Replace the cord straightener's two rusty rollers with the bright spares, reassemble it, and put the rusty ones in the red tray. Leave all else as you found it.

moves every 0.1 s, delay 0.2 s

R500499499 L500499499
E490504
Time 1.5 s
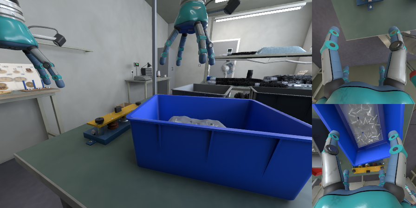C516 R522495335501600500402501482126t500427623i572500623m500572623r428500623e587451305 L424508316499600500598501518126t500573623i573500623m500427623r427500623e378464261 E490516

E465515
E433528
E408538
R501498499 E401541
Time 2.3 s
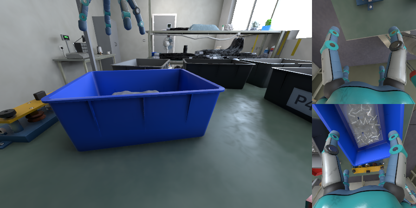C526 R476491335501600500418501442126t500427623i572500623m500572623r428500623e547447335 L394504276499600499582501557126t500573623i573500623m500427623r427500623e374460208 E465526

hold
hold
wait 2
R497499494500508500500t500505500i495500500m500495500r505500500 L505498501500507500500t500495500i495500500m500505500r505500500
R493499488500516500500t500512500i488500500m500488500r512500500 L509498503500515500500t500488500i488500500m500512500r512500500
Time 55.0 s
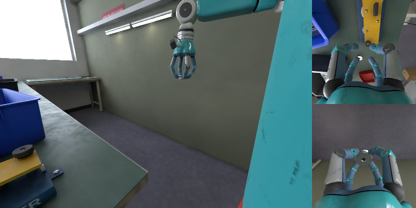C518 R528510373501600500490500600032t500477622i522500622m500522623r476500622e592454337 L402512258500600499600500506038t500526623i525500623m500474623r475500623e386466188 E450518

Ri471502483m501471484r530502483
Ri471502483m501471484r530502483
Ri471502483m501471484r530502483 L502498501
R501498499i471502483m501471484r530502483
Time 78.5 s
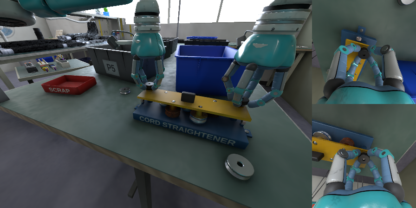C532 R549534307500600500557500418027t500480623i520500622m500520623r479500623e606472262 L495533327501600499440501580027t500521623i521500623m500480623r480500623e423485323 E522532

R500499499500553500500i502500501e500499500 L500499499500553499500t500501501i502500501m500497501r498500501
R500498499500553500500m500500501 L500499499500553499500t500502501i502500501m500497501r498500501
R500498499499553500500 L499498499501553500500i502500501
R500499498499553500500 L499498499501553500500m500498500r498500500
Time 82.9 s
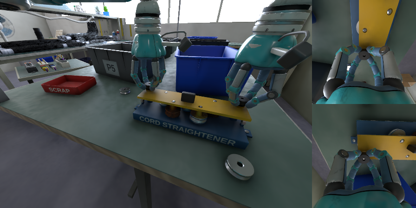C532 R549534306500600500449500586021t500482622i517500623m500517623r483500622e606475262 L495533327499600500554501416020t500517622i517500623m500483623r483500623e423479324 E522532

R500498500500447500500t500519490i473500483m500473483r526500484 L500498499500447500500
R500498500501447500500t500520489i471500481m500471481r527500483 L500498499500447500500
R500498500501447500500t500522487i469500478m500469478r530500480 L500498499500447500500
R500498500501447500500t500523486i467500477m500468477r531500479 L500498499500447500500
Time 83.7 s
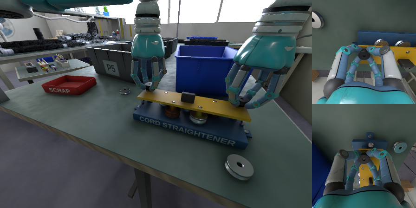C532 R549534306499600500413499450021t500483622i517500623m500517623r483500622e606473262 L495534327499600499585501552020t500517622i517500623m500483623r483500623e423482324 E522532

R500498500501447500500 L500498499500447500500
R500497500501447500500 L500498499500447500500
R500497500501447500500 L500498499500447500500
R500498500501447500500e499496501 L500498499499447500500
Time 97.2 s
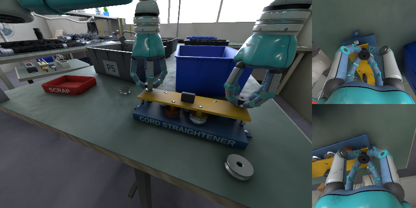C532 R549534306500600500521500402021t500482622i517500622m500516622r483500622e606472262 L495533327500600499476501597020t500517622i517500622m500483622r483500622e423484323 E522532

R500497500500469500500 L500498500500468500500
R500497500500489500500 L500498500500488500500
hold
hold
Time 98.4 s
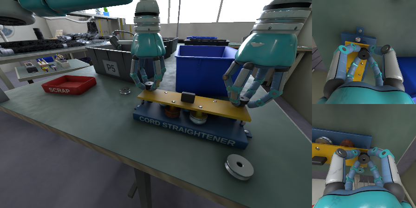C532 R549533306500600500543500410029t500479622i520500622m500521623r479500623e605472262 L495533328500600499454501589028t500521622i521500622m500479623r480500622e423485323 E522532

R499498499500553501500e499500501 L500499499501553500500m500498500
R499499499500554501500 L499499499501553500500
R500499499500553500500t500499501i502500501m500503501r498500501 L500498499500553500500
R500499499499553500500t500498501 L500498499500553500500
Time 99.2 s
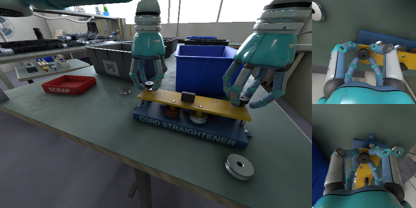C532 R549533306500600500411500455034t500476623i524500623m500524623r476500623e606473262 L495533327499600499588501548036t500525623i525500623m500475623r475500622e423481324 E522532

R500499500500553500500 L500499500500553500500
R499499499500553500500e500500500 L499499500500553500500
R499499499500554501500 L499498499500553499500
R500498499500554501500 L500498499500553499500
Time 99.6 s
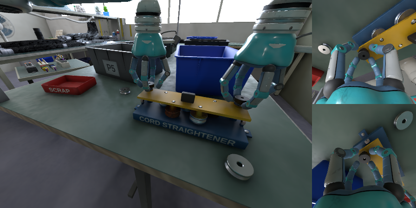C532 R549533306500600500402500522036t500475623i525500623m500525623r475500623e606474262 L495533327499600500598501481036t500525623i525500623m500475623r475500622e423480324 E522532

R500499499499553500500 L500498499501554500500
R500499499499553500500 L500499499501554500500
R499498499500553500500e500499500 L500499499500553500500
R500498499500553500500 L500499499500553500500
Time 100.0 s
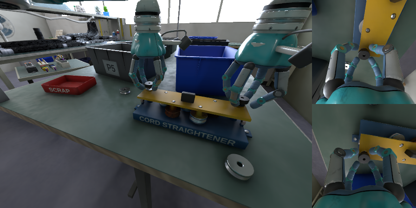C532 R549533306500600500455500589036t500475623i525500623m500525623r475500623e606474262 L495533327499600501547501412036t500525623i525500623m500475623r475500622e423478324 E522532

R500498499500553500500 L500498500500553500500
R500499499500553500500 L499498500500553500500
R499499499500553500500 L499498499500553499500
R500499500500550500500e500501500 L500499499500549499500
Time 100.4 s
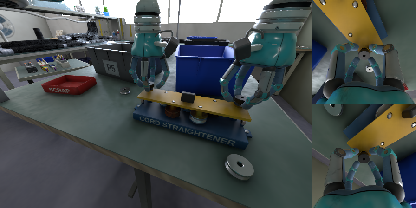C532 R549533306500600500531500595036t500475623i525500623m500525623r475500623e606475262 L495533327500600501472501404036t500525623i525500623m500475623r475500622e423477324 E522532

R500498500500532500500 L500499499501531500500
L500498499501512500500
hold
hold
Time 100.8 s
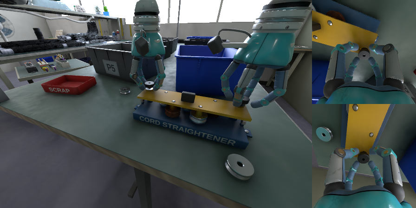C532 R549533306500600500578500563036t500475623i525500623m500525623r475500623e605475262 L495533327501600501425501434036t500525623i525500623m500475623r475500622e422476324 E522532

R500499499500499500500t500503500i497500500m500496500r504500500 L500499499500499500500t500497500i497500500m500503500r503500500
R500499499500498500500t500504500i496500500 L500499499500497500500t500496500i496500500m500504500
R500499499500497500500t500504500m500496500r504500500 L500499499500496500500r503500500
R499499499500495500500t500504500i496500500m500495500r505500500 L499498500500496500500t500496500i496500500m500504500r504500500
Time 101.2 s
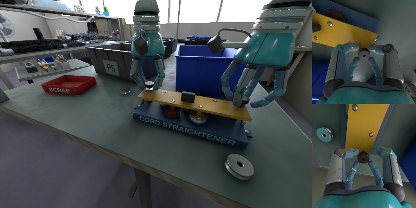C532 R549533306500600500577500564033t500477623i524500623m500523623r476500623e605475262 L495533327501600501425501434034t500523623i524500623m500476623r476500622e422476324 E522532

R500499499500493500500t500504500i496500500m500495500 L499498500500494500500t500496500i496500500m500504500
R500498499500488500500t500504500i496500500m500495500r505500500 L500499499500488500500t500496500i496500500m500504500r504500500
R500498499501472500500t500499500i496500500m500499500r499500500 L500499499500472500500t500501500i496500500m500504500r504500500
R500498500501457500500t500501499i499500499m500498499r502500499 L500498499500457500500i501500500m500499500
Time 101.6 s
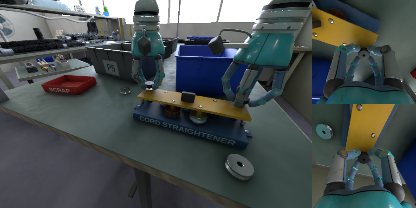C532 R549533306500600499571500570025t500481623i520500623m500519623r480500623e605475262 L495533327501600501431501428025t500519623i520500623m500480623r480500623e422476324 E522532

R500499500500450500500t500510495i487500494m500485493r515500493 L500499499500449500500t500491496i488500495m500512495r511500495
R499499499500448500500t500518491i477500487m500476486r525500486e499495501 L500499499499447500500t500481491i476500486m500524486r523500487
R499498499501447500500t500519491i476500487m500476486r524500486 L500499499499447500500t500481490i474500485m500525485r525500485
R500498499501446500500i477500487 L500498499500447500500t500483491i477500486m500523486r523500486
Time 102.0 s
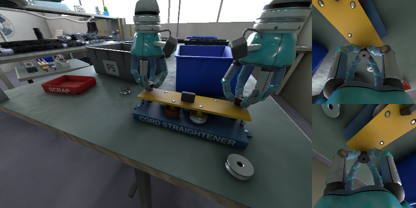C532 R549533306500600500517500599022t500481623i518500623m500517623r482500623e606475262 L495533327500600501486501401023t500518623i518500623m500482623r482500623e423477324 E522532

R500498499500447500500t500517491 L500498499500447500500
R500498499500447499500 L500498499500447500500t500483491i477500486m500524486r523500486
R500498499501447499500 L500498499500448500500t500482490i476500485m500524485r524500485
R500498499501447500500 L500498499500447500500m500525485
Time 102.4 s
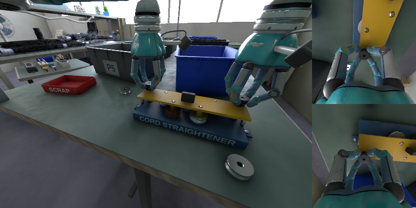C532 R549533306500600500451500587021t500482623i518500622m500517623r483500622e606474261 L495533327499600500552501415021t500518622i517500622m500483622r482500622e423479324 E522532

R500498499500447500500e499496501 L500498499500447500500i475500484m500525484r525500484
R500498499500447500500 L500498499500447500500t500481489i474500484m500526484
R500498500501448500500 L500498499500448500500i474500483m500527483r526500483e501500500
R500498500501447500500 L500498499499447500500t500479488i472500482m500528482r528500482
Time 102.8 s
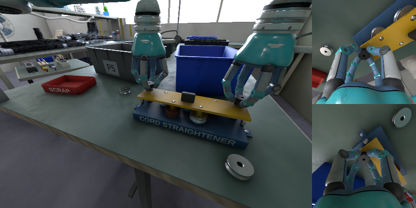C532 R549533306500600500404500528021t500482623i517500622m500517623r483500622e606473262 L495533327499600500597501475021t500518622i517500622m500483622r482500622e423480324 E522532

R500498500501447500500 L500498499499447500500i472500481m500529480r528500481
R500498500501447499500t500519489i475500484m500474483r526500484 L500498499500447500500t500477486i470500479m500531478r530500479
R500498500501447500500t500521487i472500481m500471480r529499481 L500498499500447501500
R500498500501447500500t500523485i469500478m500468477r531500478e499496501 L500498499500447500500
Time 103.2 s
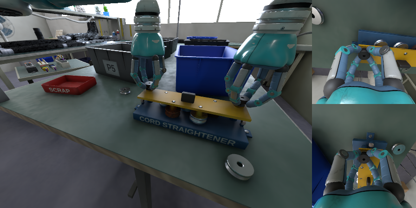C532 R549533306500600500417500445021t500482623i518500622m500517623r483500622e606473262 L495533327500600499582501558021t500517622i517500622m500483622r483500622e423481324 E522532

R500498500501448500500 L500498499500447500500
R500498500501447500500t500523486 L500498499499447500500
R500498500500447500500 L500498499499447500500
R500497500500451499500 L500498499500451500500
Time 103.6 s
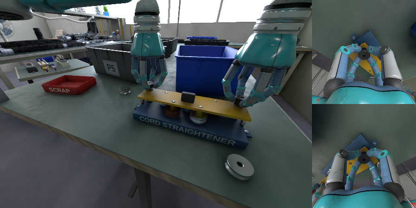C532 R549533306500600500479500402021t500483622i517500622m500517622r483500622e606472262 L495533327500600499517501598021t500517622i517500622m500483622r483500622e423483324 E522532

R500497500501469500500 L500497499500469500500
R500496500501488500500 L500497500
R500496500 L500496500500498500500
R499495500500500500500 L500496500
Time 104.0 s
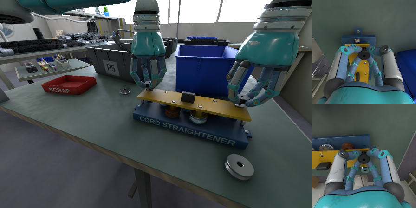C532 R549533306500600500535500406020t500483622i517500622m500517622r483500622e606472262 L495532327501600499462501592021t500517622i517500622m500483622r483500622e423484323 E522532

L500496499
hold
hold
hold
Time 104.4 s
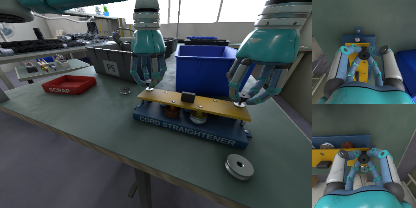C532 R549532306500600500536500407020t500483622i517500622m500517622r483500622e606472262 L495531327501600499461501592021t500517622i517500622m500483622r483500622e423484323 E522532

R500490499t500524484i467499476m500466474r533499475 L499490498t500475484i467499476m499533476r532499477
R501482495t500525483i467499475m500465473r534499474 L498483495t500475483i467499475m499533475r533499476
R505483482e513488491 L493484483i467499475m499534475r533499476
R510491468e520490485 L488490469i467499475m499534474r533499475
R513500458 L484499460
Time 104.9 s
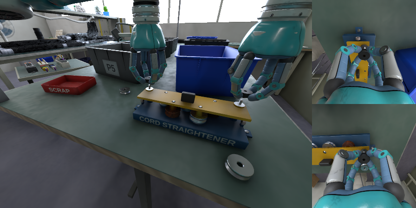C532 R549528306500600500536500407020t500483622i517500622m500516622r483500622e606470261 L495528327501600499461501592020t500517622i517500622m500483622r483500622e422482324 E522532

R514507455 L482506456
R513517458 L483517458499500501500
R511526463 L485526464
R508534473 L489534474
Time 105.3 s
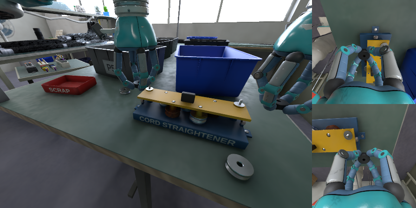C532 R554528290500600500536500407020t500483622i517500622m500516622r483500622e616468253 L489527311501600500461500592020t500517622i517500622m500483622r483500622e417483323 E522532

R505537482 L493537483i467499475m499534474r533499475
R502534491 L496534490i467499475m499534474r533499475
R501527496 L498527495i467499475m499534474r533499475
R500517499 L499518499i467499475m499534474r533499475
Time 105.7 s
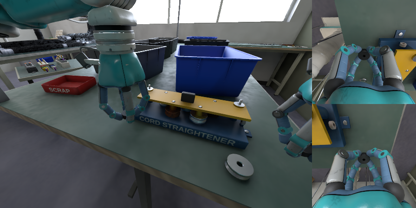C532 R558542278500600500536500407020t500483622i517500622m500516622r483500622e622475247 L484541300500600499461501592020t500517622i517500622m500483622r483500622e414492320 E522532

R499509499 L500510500i467499475m499534474r533499475
R500503499 L500504500i467499475m499534474r533499475
Li467499475m499534474r533499475
R500499500 Li467499475m499534474r533499475
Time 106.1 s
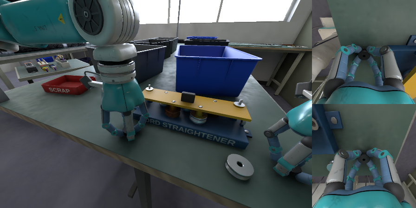C532 R558550277500600500536500407020t500483622i517500622m500516622r483500622e622481246 L484550299500600499461501592020t500517622i517500622m500483622r483500622e413497318 E522532

Li467498475m499534474r533498475
Li467498475m499534474r533498475
Li467498475m499534474r533498475
Rt500514493i481500490m500480489r519500490 Lt500487493i481499490m499519490r519499490
Rt500499500i499500500m500499500r501500500 Lt500499500i499500500m500501500r501500500
Rt500499500i501500500m500501500r499500500 Lt500501500i501500500m500499500r499500500
Rt500498500i502500500m500503500r498500500 Lt500502500i502500500m500498500r498500500
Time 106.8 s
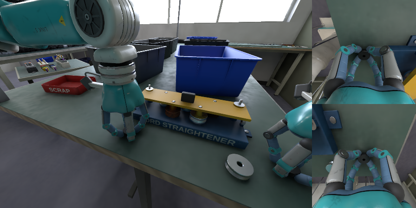C532 R558551277500600500536500407021t500482622i517500622m500517622r483500622e622481246 L484550299500600499461501592021t500517622i517500622m500483622r483500622e413497318 E522532

Rt500498499i503500499m500504499r497500499 Lt500503500i503500500m500497500r497500500
Rt500495500i505500500m500507500r494500500 Lt500507500i507500500m500494500r494500500
Rt500494500i506500500m500508500r493500500 Lt500508501i508500501m500492501r493500501
Rt500496501i505500501m500506501r495500501 Lt500509501i509500501m500491500r492500501
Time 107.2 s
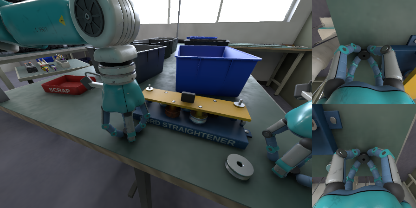C532 R558551277500600500536500407028t500479622i521500622m500520622r480500622e622481246 L484550299500600499462501592026t500520622i520500622m500480622r480500622e413497318 E522532

Rm500504501r496500501 Lt500508502i508500501m500492501r492500501
Rm500503501r498500501 Lt500507501i507500501
Ri502500501 L499500500t500505501i504500501m500499500r497500501
R500499500i502500501 L499499500t500493498i488500496m500513496r512500496
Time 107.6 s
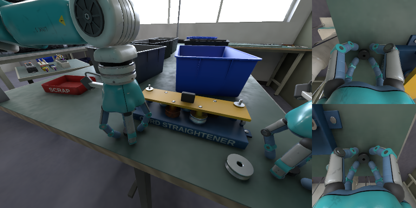C532 R558551277500600500536500407038t500474623i525500622m500525622r475500623e622481246 L484550299501600499462501592040t500526622i526500622m500472623r474500622e413497318 E522532

R500498500m500502501 Lt500482494i474500489m500526489r526500489
R500497499i502500501r498500500 L500497500t500474487i464500479m500535479r536500478
R500492499m500500501r499500500 L500491500t500506503i509500504m500492504r491500504
R500484499i500500499m500499500r501500500 L500483499500501500500t500510504i512500505m500488505r488500505
R500476499i499500500r501500500 L501475499500505500500t500511504i513500505m500486505r487500505
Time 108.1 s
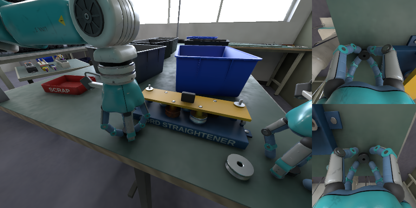C532 R558550277500600500536500407040t500474623i526500623m500527623r474500623e622481246 L484550299500600499462501592022t500519620i518500619m500483619r482500619e413497318 E522532

R500467499i499500500 L505468501500512500500t500505502i507500502m500492502r493500502
R503460498 L511463503500516500500t500501500i501500500m500499500r499500500e514475510
R506456495 L520463506500517499500t500498499i498500499r502500499
R510459492 L529467509500517500500
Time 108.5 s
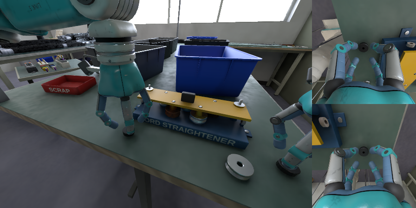C532 R558541277500600500536500407039t500474623i526500623m500527624r474500623e623475246 L484541299500600499469501595044t500529624i529500624m500471624r471500624e415492320 E522532

R515466489 L536474511500517500500
R518478488 L540481512500517500500
R517489489 L542487512501517500500
R511496492 L540492512501517499500
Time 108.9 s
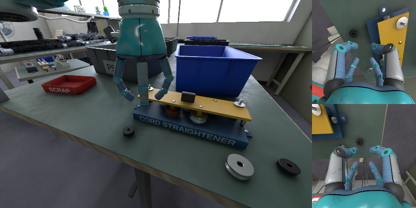C532 R563525274500600500536500407039t500474623i526500623m500527624r474500623e627465241 L496527303500600499494501600041t500527623i527500623m500472623r473500623e427483324 E522532

R505498496 L536496511500517499500
L529498510500517499500
L521498507501517500500
L513499504501513500500
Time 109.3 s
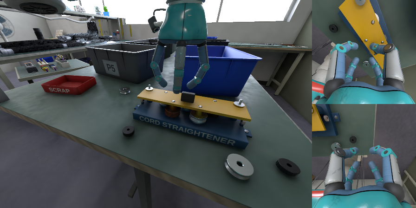C532 R568522271500600500536500407039t500474623i526500623m500527624r474500623e630463235 L511524308500600499517501599041t500527623i527500623m500473623r473500623e443480324 E522532

L505499501
L500499499500502499500
hold
hold
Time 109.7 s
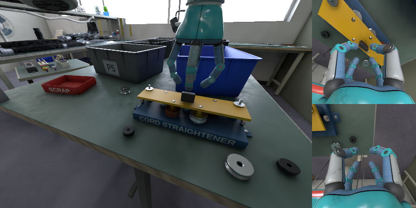C532 R568522271500600500536500407039t500474623i526500623m500527624r474500623e630463235 L519524311499600499537501593041t500527623i527500623m500473623r473500623e449479323 E522532

L499508500
L499517501500499500500
L499520500
L499517499
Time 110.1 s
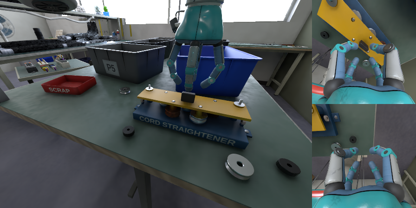C532 R568522271500600500536500407039t500474623i526500623m500527624r474500623e630463235 L519525311500600499538501593041t500527623i527500623m500473623r473500623e448480323 E522532

L499510499
hold
hold
hold
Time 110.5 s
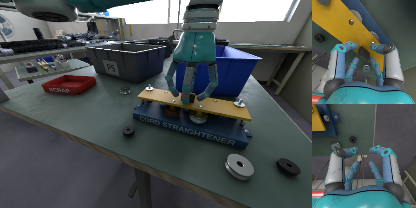C532 R568522271500600500536500407039t500474623i526500623m500527624r474500623e630463235 L519532311500600499537501593041t500527623i527500623m500473623r473500623e447484323 E522532

Lt500496500i494500500m500506500r505500500
hold
Lt500496500m500506500r505500500
Lt500496501i494500500m500506500r506500500
Lt500496501i494500500m500506500r503500500
